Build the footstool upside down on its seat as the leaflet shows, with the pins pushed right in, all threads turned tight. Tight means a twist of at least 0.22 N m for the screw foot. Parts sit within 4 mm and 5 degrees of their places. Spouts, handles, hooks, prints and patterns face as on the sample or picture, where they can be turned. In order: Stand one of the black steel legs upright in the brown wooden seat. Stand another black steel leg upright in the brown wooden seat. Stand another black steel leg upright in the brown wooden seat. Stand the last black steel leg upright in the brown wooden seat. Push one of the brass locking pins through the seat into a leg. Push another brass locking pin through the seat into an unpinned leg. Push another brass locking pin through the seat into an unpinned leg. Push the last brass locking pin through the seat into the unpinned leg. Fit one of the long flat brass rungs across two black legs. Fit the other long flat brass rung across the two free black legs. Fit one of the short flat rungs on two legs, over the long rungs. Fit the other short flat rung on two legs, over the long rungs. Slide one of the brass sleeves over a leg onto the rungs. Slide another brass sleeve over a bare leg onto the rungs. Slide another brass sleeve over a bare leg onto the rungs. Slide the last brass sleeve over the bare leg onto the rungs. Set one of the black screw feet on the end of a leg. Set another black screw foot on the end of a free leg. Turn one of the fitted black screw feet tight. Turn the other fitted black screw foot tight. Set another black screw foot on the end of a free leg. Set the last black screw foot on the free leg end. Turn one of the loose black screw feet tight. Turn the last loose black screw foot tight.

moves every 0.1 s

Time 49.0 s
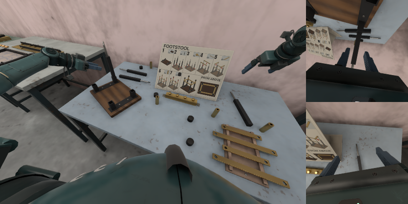C546 R633570370512587547599492488110e620528270 L418579402561553558431501572042e384545295 E510546

R502496483489503506500e495489502
R501495485491502505500e496490502
R501495488493502505500e496491501
R500495490495502504500e497491501
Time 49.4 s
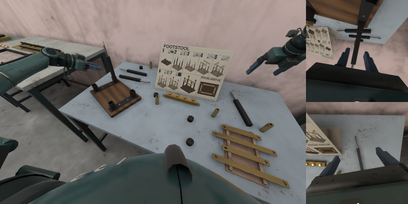C546 R633568364507593536599498485110e618524271 L418580402562553558431501572042e384545295 E510546

R500495493496501503500
R500497495
hold
hold
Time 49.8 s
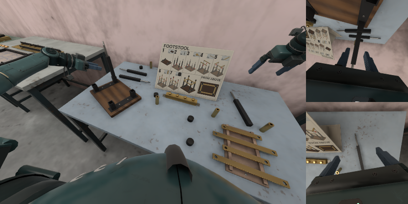C546 R633567363505594534599500485110e618522271 L418579402562553558431501573042e384545295 E510546

hold
R500508499500501500460
R500519499500501500460
R500536497500500500460
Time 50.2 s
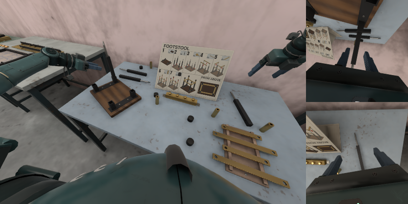C546 R633572363506594534599500484092e618523270 L418579402562553558431501572042e384545295 E510546

R499549496500500501460
R499560495500500501460e507520496
R499564495500500500467
R498562495
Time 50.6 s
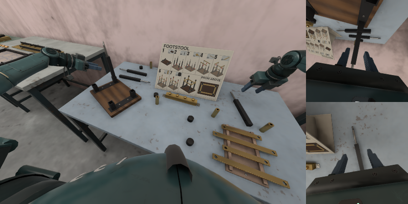C546 R633597360505594533599500484056e621532269 L418579402561553558431501572042e384545295 E510546

R498556496
R499542497
R499527498
R500512499
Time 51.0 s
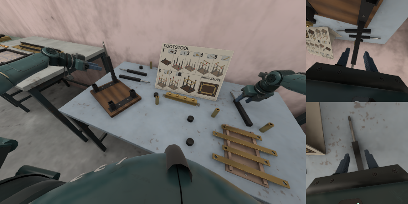C546 R632612359505594534599500484045e621540269 L418579402561553558431501572042e384545295 E510546

hold
hold
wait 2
R500504502500500501500
R500510504
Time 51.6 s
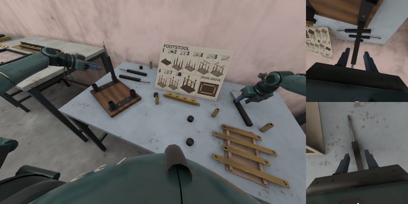C546 R633613360505594534599500484045e621541270 L418579402562553558431501572042e384545295 E510546

R500518507
R500521508e490511513
R500518507e491509510
R500512505e493505507
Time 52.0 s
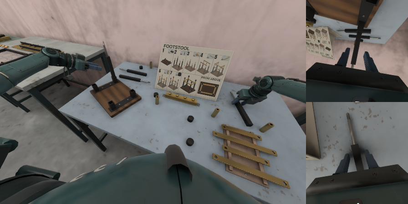C546 R633620362505594534599501484045e617545274 L418579402561553558431501572042e384545295 E510546

Re497503503
R500503501500500500460
R500503501500500500460
R500503501500500500460
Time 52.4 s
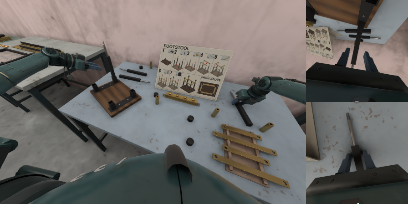C546 R633621363505594534599501484032e617545275 L418579402562553558431501572042e384545295 E510546

hold
hold
hold
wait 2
R500498500 L497497497
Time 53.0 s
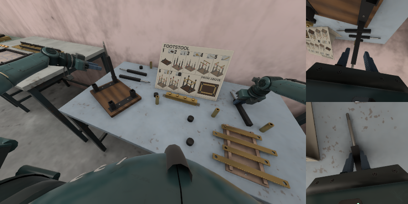C546 R633621363505594534599501484019e617545275 L418579402562553558431501572042e384545295 E510546

R500491500 L492493492
R500479500 L483485484
R500469500 L476479477
R500471500 L472475474
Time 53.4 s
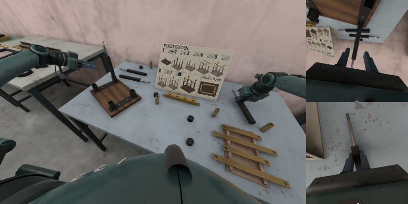C546 R633614363505594534599501484019e618542273 L411574396561553558431500572042e379543289 E510546

R500481500 L474477474
R500491499 L480483480
L488489488
L495495495
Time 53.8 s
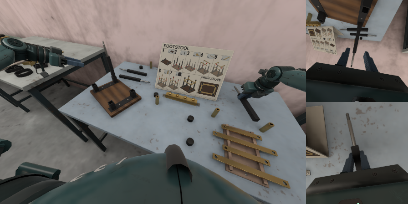C546 R633609363505594534599501484019e619540273 L403566388561553558431500572042e375541281 E510546

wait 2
L500500500
hold
B500501499
B499504497
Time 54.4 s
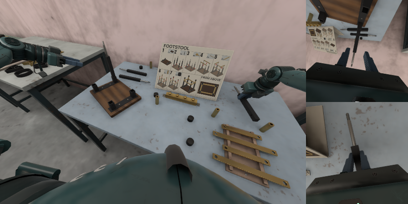C546 R633609363505594534599501484019e619540273 L402566387561553558431500573042e375541280 E510546

B499507494
B499510491
B499513488
B498515486
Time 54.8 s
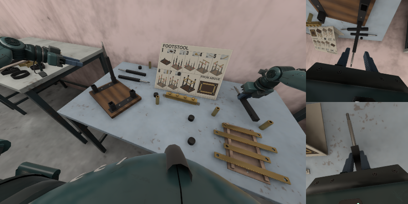C546 R633609363504594534599501484019e619540273 L402566387561554558431500572042e375541280 E510546

B497518484
B497521481
B497523479
B497525477
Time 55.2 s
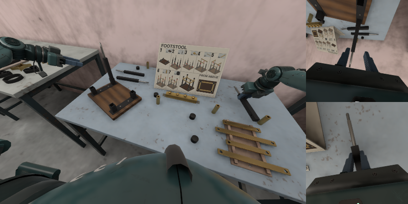C546 R633609363505594534599501484019e620540273 L402566387561554558431500572042e375541279 E510546

B497528475
B497530472
B497532471
B496534469
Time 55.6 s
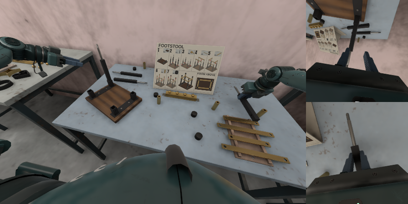C546 R633609363504594534599501484019e620540274 L402566387561554558431500573042e376541279 E510546

B496536468
B496537466
B496538466
B496539464
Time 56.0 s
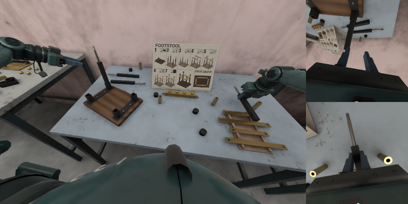C546 R633609363504594534599501484019e620540274 L402566387561554558431500573042e376541279 E510546

B496540464
B496541463
B495542462
B495542461
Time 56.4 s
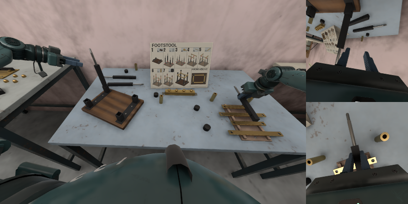C546 R633609363505594534599501484019e620540274 L403566387561554558431500573042e376541279 E510546

B496542462
B496542462
B496542462
B496541462
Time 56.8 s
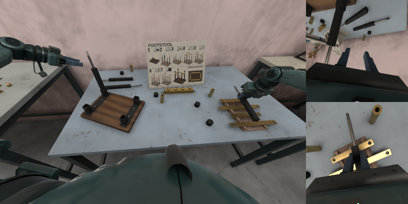C546 R633609363505594534599501484019e620540274 L403566387561553558431500573042e376541279 E510546

B496541463
B496540464
B495539465
B496537466
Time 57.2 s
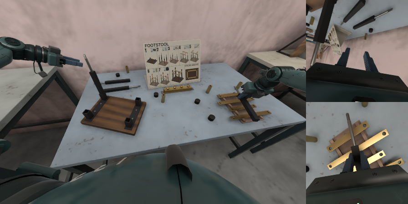C546 R633609363505594534599501484019e619540272 L403566387561554558431501573042e375541280 E510546

B496536468
B496534469
B496532471
B497530472
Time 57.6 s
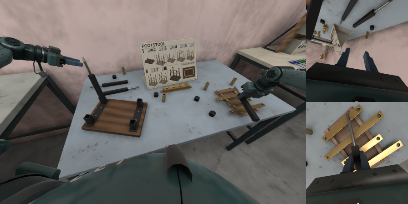C546 R633609363505594534599501484019e619540273 L403566387561553558431500573042e375541280 E510546

B497529474
B497527476
B497524478
B497521481
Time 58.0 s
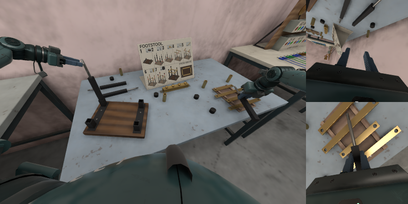C546 R633609363505594534599501484019e620540273 L403566387561553558431501573042e375541279 E510546

B498518483
B498516485
B498514488
B498511490
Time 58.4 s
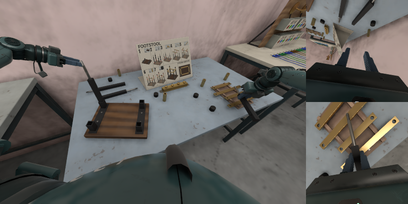C546 R633609363505594534599501484019e619540273 L403566387561554558431500573042e375541280 E510546

B499508493
B500505495
hold
hold
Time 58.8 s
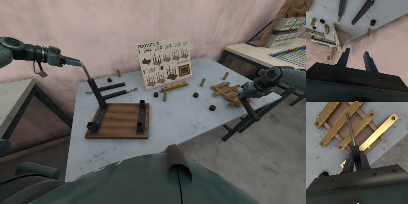C546 R633609363505594534599501484019e619540272 L403566387561553558431501573042e375541280 E510546

hold
R493497499502500500500
R485494499504499500500
R472489499508499499500
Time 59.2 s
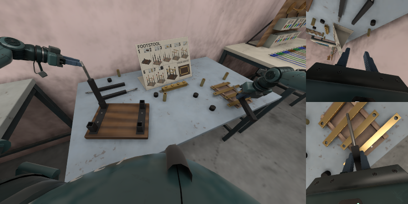C546 R629608363505592538599501485019e620539270 L402566387561553558431500573042e375541280 E510546

R459484499512499499500
R447481498516498500500
R442478497518498500500e510489481
R439477497518498500500e506492488
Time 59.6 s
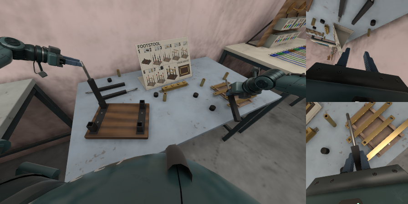C546 R607599362505581559599503487019e625535262 L402566387561553558431500573042e374541280 E510546

R438477497518498499500e502498496
R438478498518498499500e500503501
R439477498518498500500e496506508
R438476497518498500500e494509512
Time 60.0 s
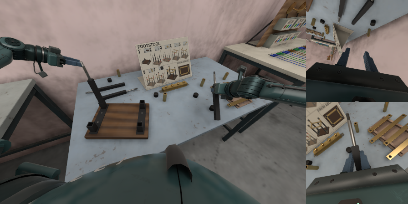C546 R585592361504566575599504490019e625535262 L402566387561553558431500572042e375541280 E510546

R439475497519498499500e490512519
R439476496519498499500e485512525
R439475496519499499500e479511531 Le500498501
R439477495519499499500e473513534
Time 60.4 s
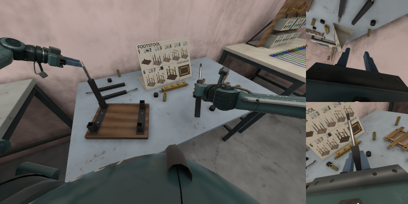C546 R557581359504541591600504494019e619540272 L402566387561554558431500573042e375541280 E510546

R439474496519498499500e466511537
R439475495519498499500e460511538
R438475495519499498500e455512538
R439475494518499498500e450512535
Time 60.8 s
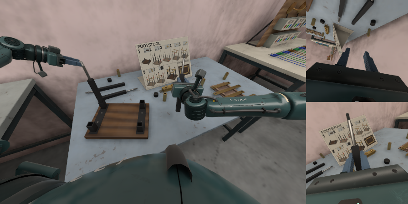C546 R531571357503515599600503497019e604545287 L402566387561554558431500572042e375541280 E510546

R439475494518499499500e448510531
R440475493519499499500e444508527
R439476492519499498500e441506523
R440476492518499498500e439502518
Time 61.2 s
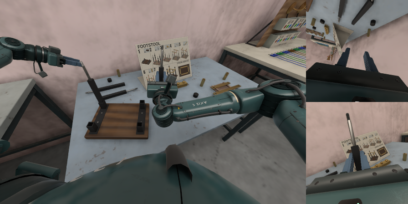C546 R506561355502488599600502498019e581548299 L402566387561554558431500572042e375541280 E510546

R441478492517499499500e441503512
R448485493516499499500e447504507
R458495494513499499500e457508502
R475505497508499499500e473507500
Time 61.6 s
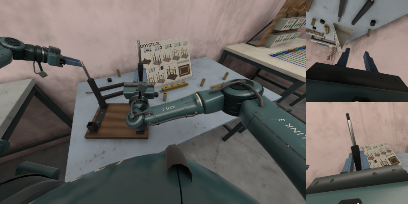C546 R486556352501468595600501499019e558551302 L403566387561554558431501572042e375541280 E510546

R489511498
R498510499501500499500
R500504500
R501500501500500500500
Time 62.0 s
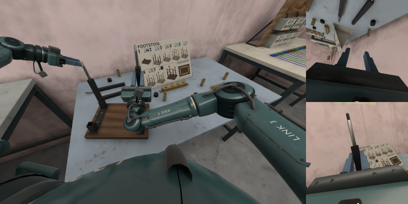C546 R485559352500466594600500499019e555553302 L402566387561553558431500572042e375541280 E510546

hold
R500500500
R500503500
R501506501
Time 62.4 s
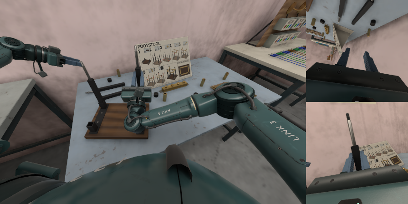C546 R485560352500467594600500500019e555553302 L402566387561553558431500572042e375541280 E510546

R501508501
R501508501
R500509500499500500500
R500510500
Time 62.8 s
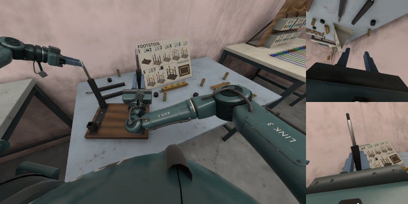C546 R485563353501467594600500499019e555555302 L403566387561553558431500573042e375541280 E510546

R500515500
R500518500e500521495
R500519500
R500519500
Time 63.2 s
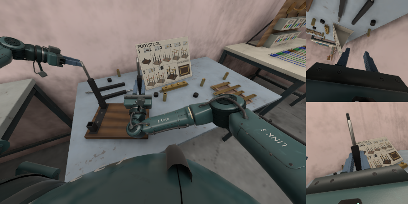C546 R485571353501468595600500499019e555562300 L402566387561554558431500573042e375541280 E510546

R500513500
R500509500
R500504500
hold
hold
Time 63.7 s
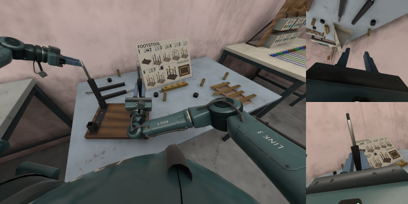C546 R485574353501467595600500499019e554565299 L402566387561553558431500572042e375541280 E510546

R500502500500500500523
hold
hold
hold
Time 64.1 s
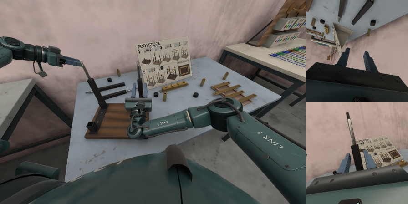C546 R485575353501467595600500499039e554565299 L402566387561553558431500572042e375541280 E510546

hold
hold
hold
hold
hold
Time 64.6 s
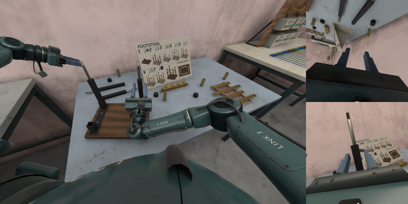C546 R485575353501467595600500499042e554565299 L402566387561553558431500572042e375541280 E510546

hold
hold
hold
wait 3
R500502495 L499503501502501504504
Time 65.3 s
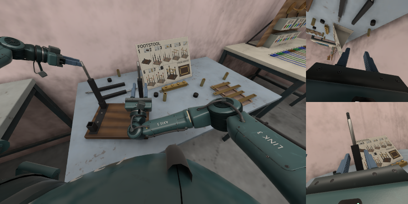C546 R485575353501467595600500499042e554565299 L402566387561553558431500572042e375541280 E510546

R501504489e503509497 L498507502505503509500
R509507482e513518493 L496513503508507517500
R520508479e525523490 L494519504511511525500
R535509484e541524487 L494523506513513531500
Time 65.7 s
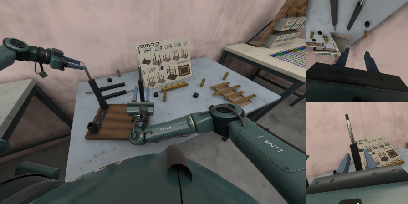C546 R489576347502467594600501499042e559571297 L401571389554560559441478577046e375541281 E510546

R547509492e551514488 L493525506513515533500
R551504499e550500491 L492525506512517534500
R547503504e543493493 L491525506510518535500
R533502504e529494494 L492525506508519535500
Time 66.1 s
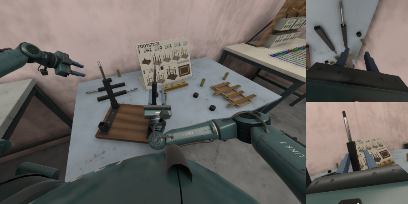C546 R507578345500467594600501500043e578573293 L398581391536571560479443580046e376542283 E510546

R521502503e518495496 L491525506506520535500
R512502502 L491524506504520534500
L491525506503521534500
L491525506501522534500
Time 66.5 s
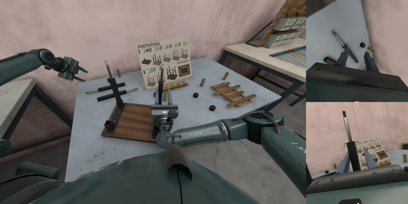C546 R512578345500467594600500500043e582572292 L394591394516580559532440573046e378543287 E510546

L492524505499522533500
L492523505496522533500
L491523505495523532500
L492522505493522530500
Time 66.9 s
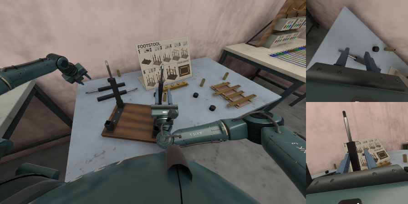C546 R512578345500467594600500500043e582572292 L391601396495584554577469556046e382544293 E510546

L492520504493519526500
L495514503494514519500
L496509502496509512500
L499504501498505506500
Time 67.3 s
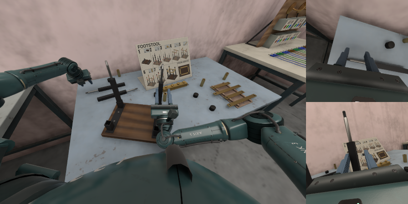C546 R512578345500467594600500500043e582572292 L388608397482585550592497539046e386545297 E510546

hold
hold
hold
L500506500e501497501
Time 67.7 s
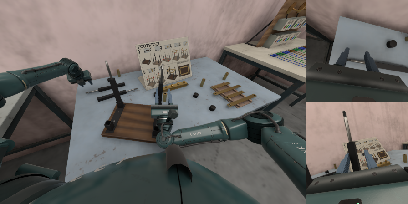C546 R512578345500467594600500500043e582572292 L388608397481585549593499537046e387546298 E510546

L501513500e502502502
L501519499500499500500e503505503
L501523498
L502521494
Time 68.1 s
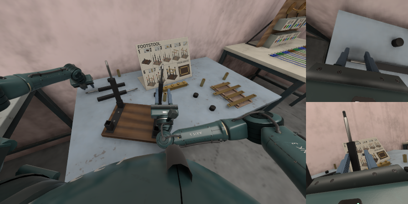C546 R512578345500467594600500500043e582572292 L388616397480585549592499538046e388547299 E510546

L505516489
L507508484
L509502481
L510501478
